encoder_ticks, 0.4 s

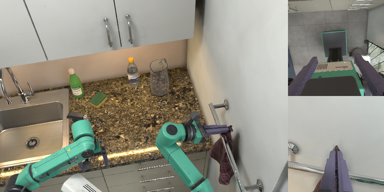R joints 42 121 -5 122 54 -115 -102, 263 -552 1385, 8 -95 -30, -100 -8 0, 2. L joints 157 8 -88 78 156 -110 84, 267 -46 1305, 0 0 -100, 0 -100 0, 80. Torso joints 761. Camera -402 -188 2433, 65 -7 -76, -19 -98 -7
2520,3424,1992,3440,2662,737,886,2,3832,2142,1047,2931,3819,799,2999,80,761

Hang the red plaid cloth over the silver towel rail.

2418,3592,2074,3489,2948,736,1091,0,3831,2140,1047,2930,3818,800,2998,80,762
